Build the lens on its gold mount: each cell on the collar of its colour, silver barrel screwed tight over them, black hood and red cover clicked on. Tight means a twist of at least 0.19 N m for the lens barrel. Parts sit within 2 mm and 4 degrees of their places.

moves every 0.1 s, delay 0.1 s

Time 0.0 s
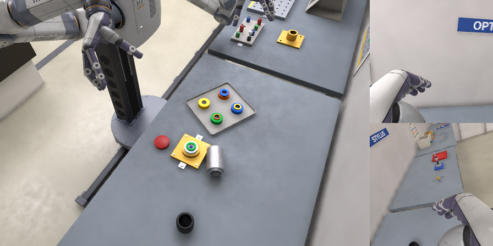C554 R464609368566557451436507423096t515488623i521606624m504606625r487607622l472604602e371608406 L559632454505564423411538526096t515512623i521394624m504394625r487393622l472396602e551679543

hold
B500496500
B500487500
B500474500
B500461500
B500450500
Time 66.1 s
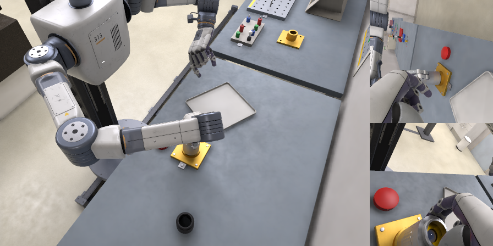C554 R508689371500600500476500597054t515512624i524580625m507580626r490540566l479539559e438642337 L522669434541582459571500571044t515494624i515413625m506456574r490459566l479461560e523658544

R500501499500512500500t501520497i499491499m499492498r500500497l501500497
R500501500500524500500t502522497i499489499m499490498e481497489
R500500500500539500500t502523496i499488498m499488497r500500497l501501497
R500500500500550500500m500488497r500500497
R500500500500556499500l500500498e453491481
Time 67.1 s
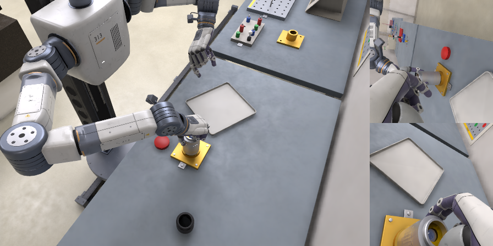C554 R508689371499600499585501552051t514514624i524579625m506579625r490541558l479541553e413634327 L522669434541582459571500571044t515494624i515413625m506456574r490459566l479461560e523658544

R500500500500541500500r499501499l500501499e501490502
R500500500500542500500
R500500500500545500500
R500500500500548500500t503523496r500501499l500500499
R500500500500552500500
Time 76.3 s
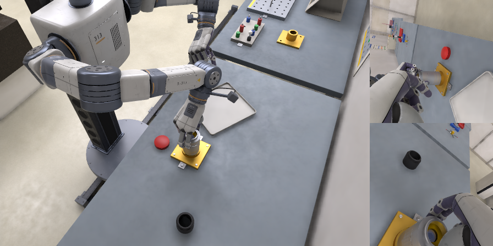C554 R508689371500600499448499415053t514512624i524580625m506580626r490543556l478542551e453614356 L522669434541582459571500571044t515494624i515413625m506456574r490459566l479461560e523657544

R500500500500476500500t501493500i500508500m500508500r500499504l500500502
R499500501500461500500i500506500m500506500l501498505e482489488
R499500500500450500500t500497500r500497504l501497504
R499500500500445501500r500499505l501498504e468490477
R500500500501444500500r500499505l500500503
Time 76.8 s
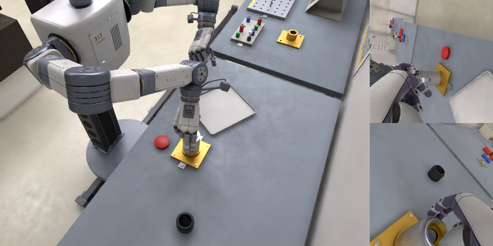C554 R508689371500600499495499400069t515505624i524588625m506588626r490541560l478540555e447611351 L522669434541582459571500571044t515494624i515413625m506456574r490459566l479461560e523658544

R500500500501444500500r500500504e458499471
R499500500500444500500l500500502
R499500500500444500500r500500501e454508472
R500500500501445500500r500500501
R500500499501449500500l501500501
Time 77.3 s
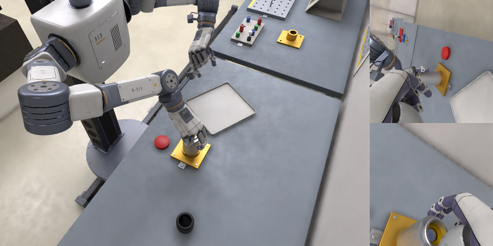C554 R507689371499600499579500439069t515505624i524588625m506589626r490540565l478539559e427611338 L522669434541582459571500571044t515494624i515413625m506456574r490459566l479461560e523658544

R500500499501454500500e471510486
R500500499501458500500
R501499500501461499500
R501500500501463499500e490523490
R501500499501463500500e497537489
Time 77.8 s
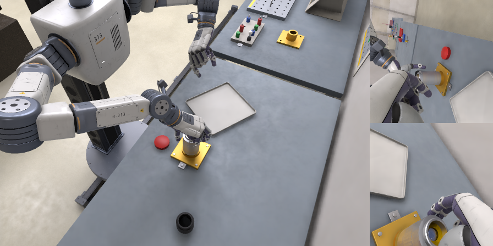C554 R507689371499600499599501513069t515505624i524588625m506589626r490540566l479539560e413616331 L522669434541582459571500571044t515494624i515413625m506456574r490459566l479461560e523658544

R501501498501461500500e503547490
R501501499501459500500e508551493
R500501500500455500500e517546499
R500500500500450500500
R500500500500445500500
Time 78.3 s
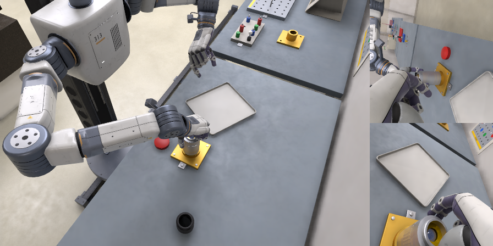C554 R508689371500600499569501573069t515505624i524588625m506589626r490540566l479539560e416637327 L522669434541582459571500571044t515494624i515413625m506456574r490459566l479461560e523657544

R501500501500443500500
R501500501500448501500
R501500501500457501500e539500519
R500500500499471501500
R500500499499486500500
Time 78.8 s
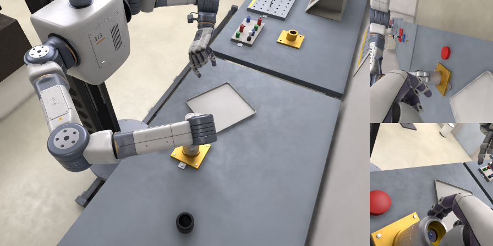C554 R508689371500600501488499599069t515505624i524588625m506589626r490540566l479539560e435644335 L522669434541582459571500571044t515494624i515413625m506456574r490459566l479461560e523657544

hold
hold
R500500500
Rt500505500i500495500m500495500
hold
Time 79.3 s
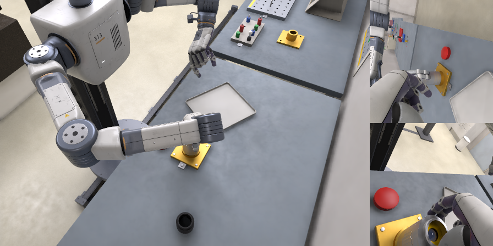C554 R508689371500600500476500597069t515505624i524588625m506589626r490540566l479539560e438643337 L522669434541582459571500571044t515494624i515413625m506456574r490459566l479461560e523657544

R500500500500501500500i500495500m500495500
Rt500504500i500495500m500495500
R500500500500501500500t500504500i500495500m500495500
Rt500504500i500495500m500494500
R500500500500501500500t500499500i500501500m500499500
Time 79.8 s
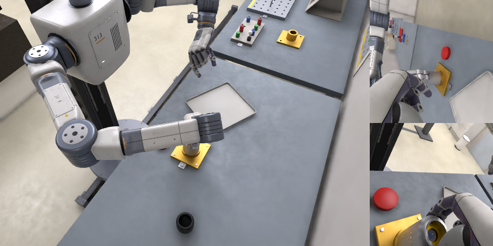C554 R508689371500600500477500597054t515511624i524581625m506581626r490540566l479539560e438643337 L522669434541582459571500571044t515494624i515413625m506456574r490459566l479461560e523657545

Rt500507500i500497500m500496499r500500499l500500499
R500500499500503500500t501516498i499493499m500493498r500500497l500500497
R500500499500512500500t501523497i499489499m500489497
R500500500500525500500r500500497l501500497
R500500500499539500500t502522496i499487498m500487497r500500497l501501498e467497482
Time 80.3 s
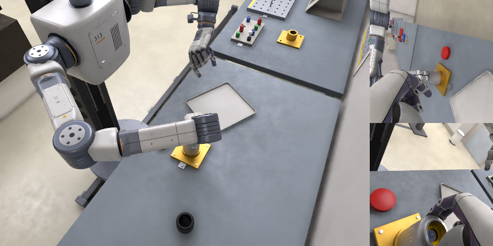C554 R508689371500600500488500599051t515514624i524580625m506579625r490540563l479539557e436643336 L522669434541582459571500571044t515494624i515413625m506456574r490459566l479461560e523657545

R500500500499550500500l501501498
R500500499500555499500r500500497l500500498e455489482
R500500499500556499500l500500498
R499499499500552499500m500488497r500501497l500500498e467480491
R500499500500546499500
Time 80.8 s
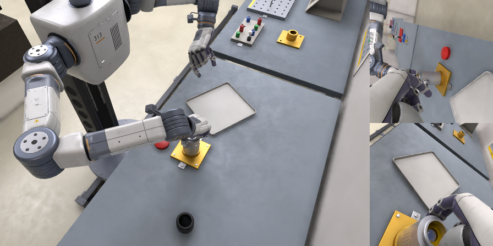C554 R508689371499600499567501574051t515513624i525579625m506579625r490540560l479540554e418640328 L522669434541582459571500571044t515494624i515413625m506456574r490459566l479461560e523657545

R500499500500543499500r500501498l500501498e486477499
R499499500500542499500
R499499500500542499500e500479503
R500500500500543500500r500501499l500501499
R500500500500545500500
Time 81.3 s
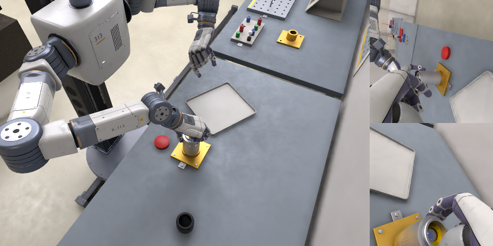C554 R508689371500600500600500510051t515513624i525579625m506579625r490541557l478541551e411630327 L522669434541582459571500571044t515494624i515413625m506456574r490459566l479461560e523658544

R500500500500548500500
R500499500499552500500r499501499e537489515
R500499500499555501500
R500499500499558501500e550489525
R500499500499558500500
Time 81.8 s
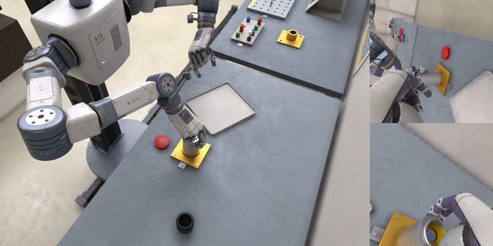C554 R508689371500600501572500431051t515513624i525579625m506579625r490542556l478542551e425625332 L522669434541582459571500571044t515494624i515413625m506456574r490459566l479461560e523658544

R500499500499557500500e547498529
R500500501499557501500t504523496r500501500e543491533
R500500501499557502500e538477538
R499499501499555501500t509523497i497490499e532468541
R499499500499546500500e523478532
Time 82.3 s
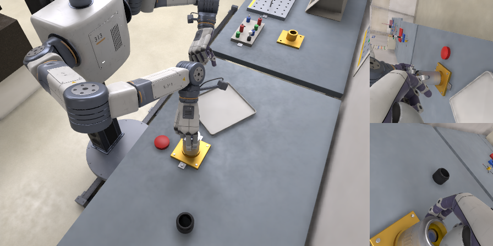C554 R508689371500600500484500401050t508514624i525578625m507579625r490543556l478542551e447620347 L522669434541582459571500571044t515494624i515413625m506456574r490459566l479461560e523658544

R501499500500534500500t516523497i497489499
R502499500500519500500
Rt518523496i497488498
hold
hold
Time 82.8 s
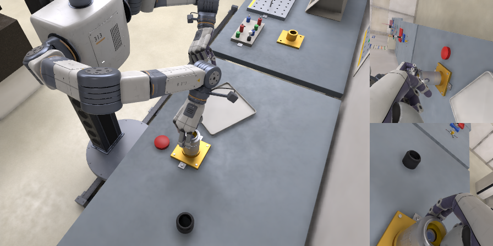C554 R507689371500600499448499415049t506514624i525578625m507579625r490543556l478542551e453615356 L522669434541582459571500571044t515494624i515413625m506456574r490459566l479461560e523657544

R501500500501502500500t513515499i498492499m499492499
Rt503503500i500498500m500498500
R502500499t499498500i501501500m500502500
Rt500496500i500503500m500504500
R502500500t502494500i500506500m500507500r500499501l500500501
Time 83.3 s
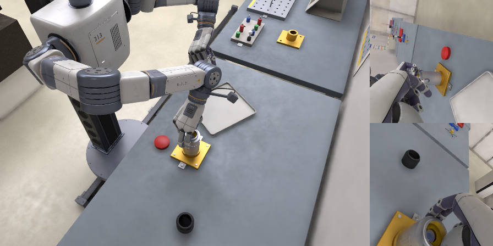C554 R507689371500600499447499415053t505512623i525580626m507580626r490543556l478542551e453615355 L522669434541582459571500571044t515494624i515413625m506456574r490459566l479461560e523657544

Rt506486500i499514500m500514500r500498503l500498504
Rt507489501i499511500m500511500r500499503l500499503
Rt506494501r500499506l500499504
hold
Rt502501500l501498504
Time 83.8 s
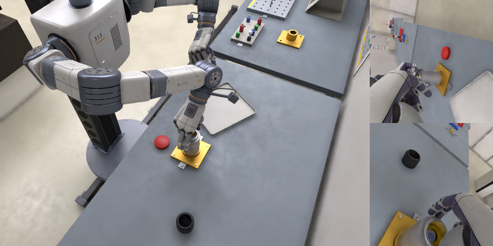C554 R508689371500600500447500415079t513499624i524593626m507593626r490541561l478541555e453615355 L522669434541582459571500571044t515494624i515413625m506456574r490459566l479461560e523657544

Rr500500502
Rr500500502l501499503
R500496500r500500502e499493503
R500483500e496479508
R501469499501498500500r500499501e492473508
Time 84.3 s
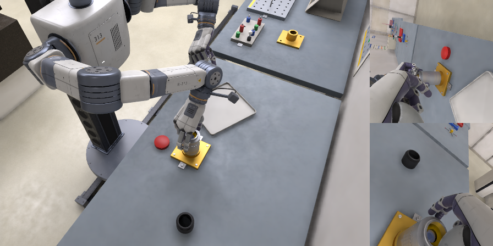C554 R508688371500600500447500415078t514500624i524593626m507594626r490541565l479539559e453615356 L522669434541582459571500571044t515494624i515413625m506456574r490459566l479461560e523658544

R501463497504492501500e486476500
R502467492509484501500
R505478485515474501500
R506489478519467501500
R506502475522462499500
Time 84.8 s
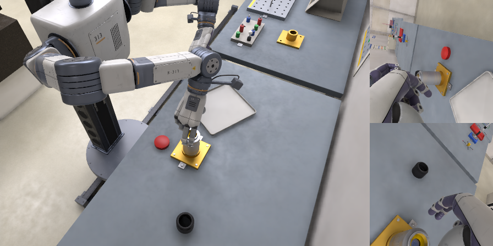C554 R509673368497599514470513405078t515500624i524593626m507594626r490540566l479539559e446605353 L522669434541582459571500571044t515494624i515413625m506456574r490459566l479461560e523657544

R504512475523460496500
R503516476524460493500
R502517476524460490500
R501517477523461487500
R500518477522461483500
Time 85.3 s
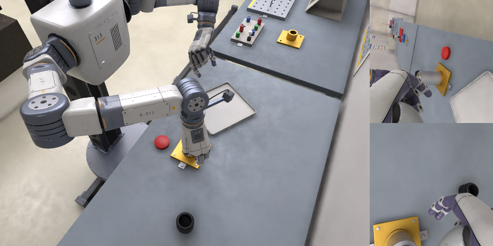C554 R510678357485588546536548420078t515500624i524593626m507594626r490540566l479539559e429618336 L522669434541582459571500571044t515494624i515413625m506456574r490459566l479461560e523657544

R499517476519463479500
R498516475515464475500
R497515474510465471500e471534488
R495514473503466469500
R494512474493469467500
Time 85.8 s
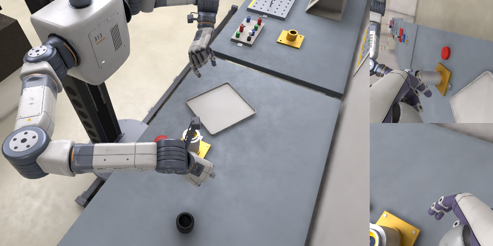C554 R509686345484581557590536473078t515500624i524593626m507594626r490540566l479539559e413637327 L522669434541582459571500571044t515494624i515413625m506456574r490459566l479461560e523658544

R493510475485472467500
R492507476477475470500
R491505477470478473500
R490503478465480478500e471499498
R490502478461482482500
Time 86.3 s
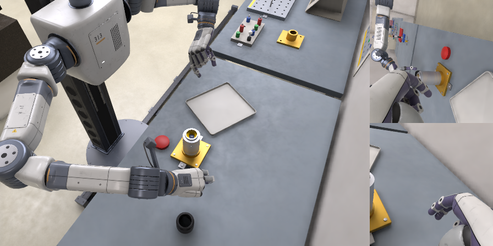C554 R506690331510597521598486516078t515500624i524593626m507594626r490540566l479539559e399647324 L522669434541582459571500571044t515494624i515413625m506456574r490459566l479461560e523658544

R490501478459484486500
R490500478459486490500
R490499477461488494500
R491499478467492498500
R492500477478495500500
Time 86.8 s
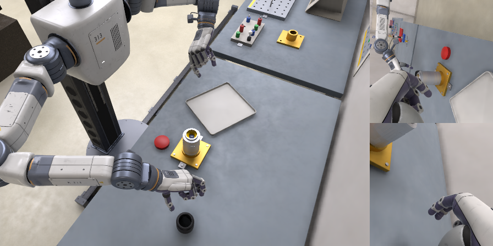C554 R502690318530587461587492549078t515500624i524593626m507594626r490540566l479539559e387645324 L522669434541582459571500571044t515494624i515413625m506456574r490459566l479461560e523658544

R493500479488498500500
R496500486
R498500494
R500500499500500500500
hold
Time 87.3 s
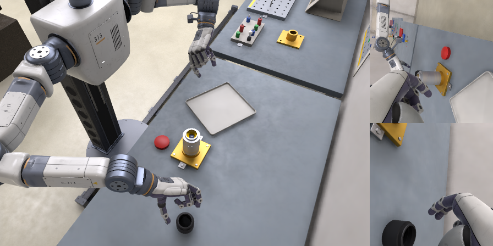C554 R500690310531580449585500552078t515500624i524593626m507594626r490540566l479539559e384645325 L522669434541582459571500571044t515494624i515413625m506456574r490459566l479461560e523658544

Rt500502500i500498500m500498500
R501506498t501504501i500499500
R503513496t500501500m500499500
R504523494500499500500t500505500i500498500m500498500
R505530494t501513500i499494500m499494499r500500498l500501498
R503531496t501500500i500499500m500499500r500501500l501500500
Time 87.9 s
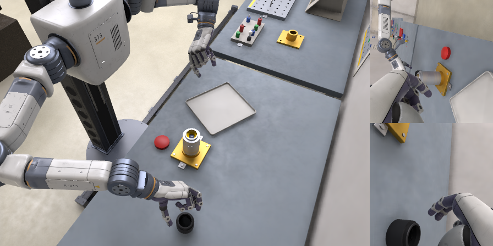C554 R501694309531580449585500552074t515503625i524592626m507592626r490540566l479539559e385646325 L522669434541582459571500571044t515494624i515413625m506456574r490459566l479461560e523658544

R502526498t500496500r500500501l500500501
R500516499i500502500m500502500r500500501e502502500
R500508500e501499500
hold
hold
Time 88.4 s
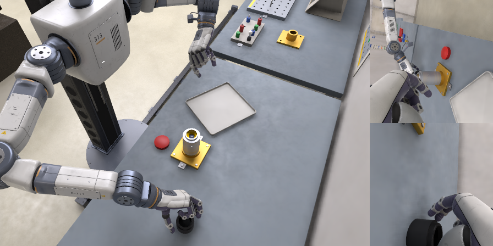C554 R502705308531580449585500553072t515504625i523590626m506590625r490540566l478539560e387649325 L522669434541582459571500571044t515494624i515413625m506456574r490459566l479461560e523657544

hold
Rt500503500i500496500m500495500
hold
Ri500496500m500495500
Rt500503500i500496500m500495500
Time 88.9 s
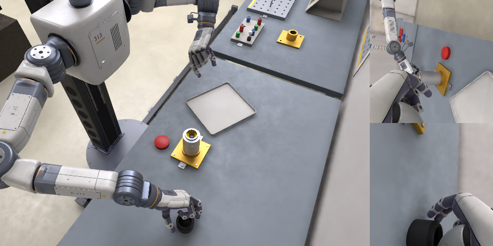C554 R502705308531580449585500553066t515506625i523587626m506586625r490540566l478539560e388649325 L522669434541582459571500571044t515494624i515413625m506456574r490459566l479461560e523657544

Ri500496500m500495500
Rt500503500i500496500m500495500
Rt500503500i500496500m500495500
Rt500503500i500495500m500495500
Rt500503500i500495500m500495500
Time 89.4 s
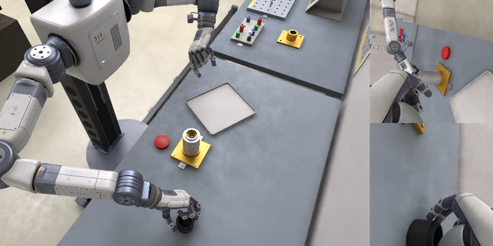C554 R502705308531580449585500553055t515510625i523581626m506579625r490540566l478539560e388649325 L522669434541582459571500571044t515494624i515413625m506456574r490459566l479461560e523657544

Rt500504500i500495500m501500500
Rt500499500i500495500m500501500
Rt500501500i500499500m500499500
Rt501518498i499492499m499490498r500500498l501500498
Rt502535492i499485496m499483495r500500497
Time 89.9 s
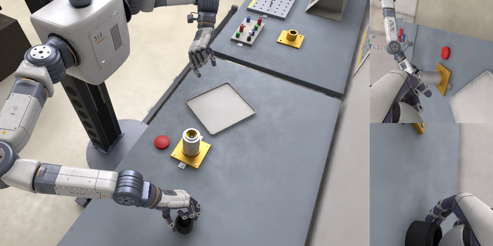C554 R502705308531580449585500553051t515510625i523576626m506577625r490540566l478539560e388649325 L522669434541582459571500571044t515494624i515413625m506456574r490459566l479461560e523657544

R500497501t503542488i498480495m499481493r500500497l501500497
R500487507m500481493r500500497l501500497
R501476515500499500500t503542487i498477494m500478492r500500497
R502468526501497500500m500478493r500500497l500500498
R502465535501495501500r500500497l500500498
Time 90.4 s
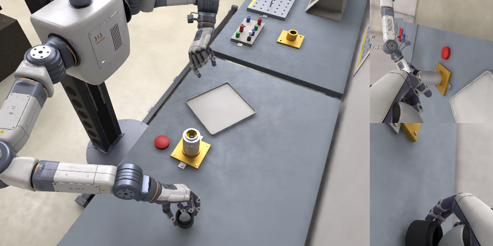C554 R502699311532580449584500553046t515514625i524575625m506575625r490540561l479539556e387648324 L522669434541582459571500571044t515494624i515413625m506456574r490459566l479461560e523657544

R502466542501492501500
R503468544500490501500r500501497l500501498
R503469546500488500500
R503471547501487500500e507490500 Le500500501
R503472548501486500500r500501499l500501499e510488500
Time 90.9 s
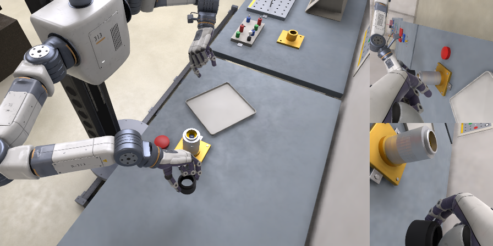C554 R504683333539581455575500566046t515514625i524575625m506575625r490541558l479540553e387644324 L522669434541582459571500571044t515494624i515413625m506456574r490459566l479461560e523657544

R503474548500487500500
R503476549500488500500
R503478550500489499500r499501499l500501499
R503481551500490499500
R503487548499492499500
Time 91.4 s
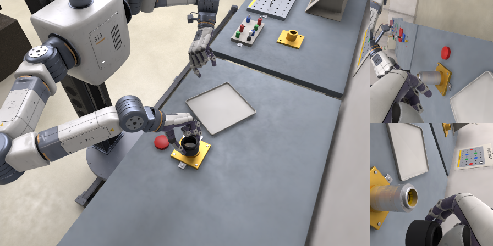C554 R506671357548580464560500580046t515514625i524575625m506575625r490542556l478542551e394640324 L522669434541582459571500571044t515494624i515413625m506456574r490459566l479461560e523657544

R503497539
R502505527
R501506513
hold
hold
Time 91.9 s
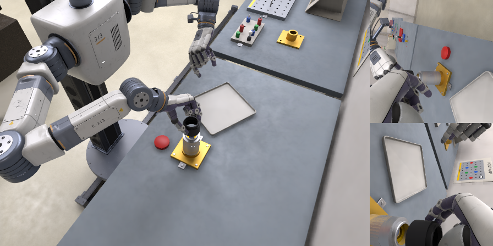C554 R507670372550580466555501583046t515514625i524575625m506575625r490542556l478542551e402638325 L522669434541582459571500571044t515494624i515413625m506456574r490459566l479461560e523657544

hold
R501503500502500501500
R501507500502500502500
R501510500502500502500
R500511500e500501500
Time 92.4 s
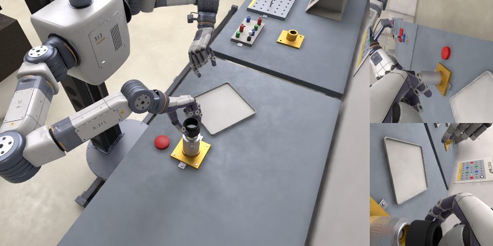C554 R507672372549581468555500583046t515514625i524575625m506575625r490542556l478542551e402639325 L522669434541582459571500571044t515494624i515413625m506456574r490459566l479461560e523657544

R500510500e499499500
R499508500e499501500
R500505500
R500504500
R500504500
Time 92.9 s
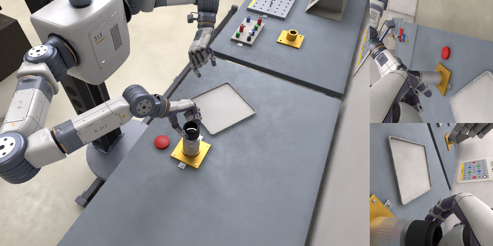C554 R507676372548582468555499583046t515514625i524575625m506575625r490542556l478542551e402640325 L522669434541582459571500571044t515494624i515413625m506456574r490459566l479461560e523657545

R500504500
R500504500
R500504500
hold
hold
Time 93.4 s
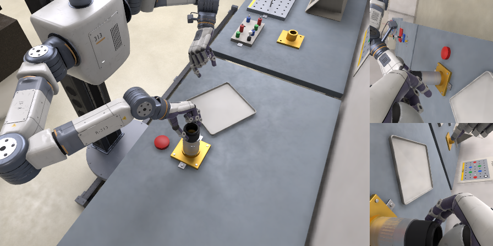C554 R507678372548582468555499583046t515514625i524575625m506575625r490542556l478542551e402641325 L522669434541582459571500571044t515494624i515413625m506456574r490459566l479461560e523657545

R500504500
R500507500
R500510500
R500512500
R500513500t507542487m500478492r500501499
R500514499
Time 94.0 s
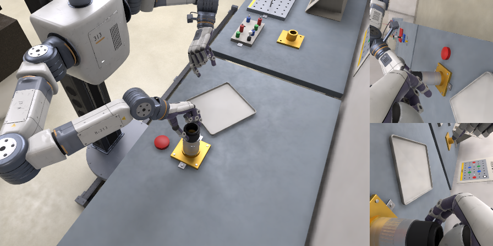C554 R507679372550581468555499583046t512514624i524574625m506575625r490542556l478542551e402641325 L521669434541582459571500571044t515494624i515413625m506456574r490459566l479461560e523657545

R500515499t507542487i498479495m500479493
R500515499
hold
R500514498500499503500
R500509498
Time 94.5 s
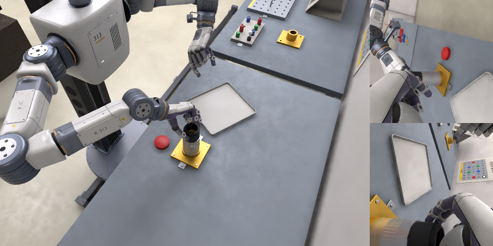C554 R507679372550580468556498583046t510513624i523573625m506574625r490543556l478542551e401642324 L521669434541582459571500571044t515494624i515413625m506456574r490459566l479461560e523657545

R500504498
R501500499
R500497499
R500495499
R500494500
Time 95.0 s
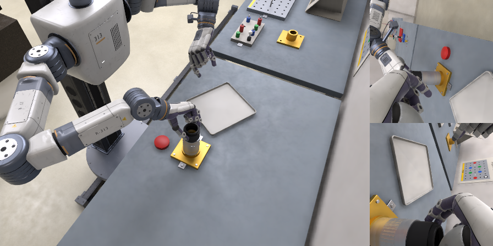C554 R507679372549582469555499584046t512513624i524574625m506574625r490543556l478542551e402641325 L522669434541582459571500571044t515494624i515413625m506456574r490459566l479461560e523657545

R500494500
hold
Rt503542487m499479492
hold
hold
R499497500t500522496i498489498m499489497 L492503492t500504500i500496500
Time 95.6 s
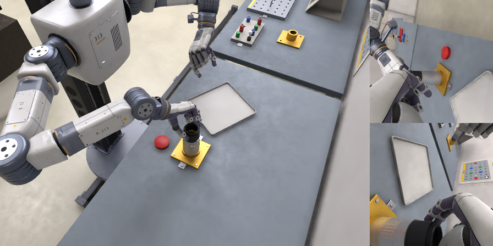C554 R507678372548582469554500584046t514513624i525574625m507575625r490543556l478542551e402641325 L522669434541582459571500571044t515494624i515413625m506456574r490459566l479461560e523657544

R499499500t499500500i500499500m500499500 L484507483
R499500500t500498500i500502500m500502500 L474512470
R498498500t500496500i500504500m500504500 L468515463
R495489499t500493499i499510499m500510499r500499502l500499501 L463519457
R489478496500501501500t500487499i499517499m500518499r500498506l501498505 L461520454
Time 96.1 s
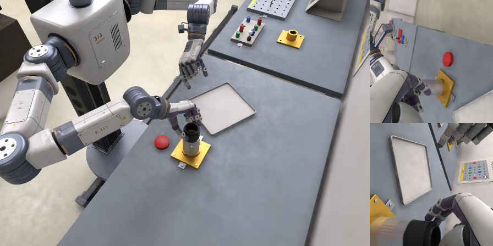C554 R507677372549581469555500584054t514510624i525578626m507578626r490543556l478542551e402641325 L511674422541582460571500571050t515497624i515409626m506456574r490459566l479461560e526660534

R476472484499502502500t500491500i499513500m500513500r500499504l500499503 L460521453500500500500
R464474469499504503500t501496500r500498504l501499505e457492499 L459521453
R456486456499507503500m499500500r500499505l501499504e445495502 L459523453
R453497449499510503500t500502500i499499500 L461524453
R453505447499512502500l500499502 L464525456
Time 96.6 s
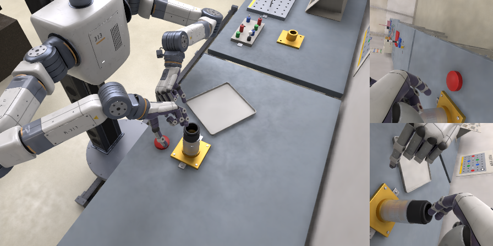C554 R492667359544582464561503579078t515500624i524593625m506593625r490540563l479539558e387638325 L491685398541582460571500571050t515497624i515409625m506456574r490459566l479461560e528668504

R454506446500513500500r500500502l500500501 L468524461
R455506448501513498500l500500501 L476523470
R457504450502511497500 L484521478
R464502460501507498500 L493513489
R474501470
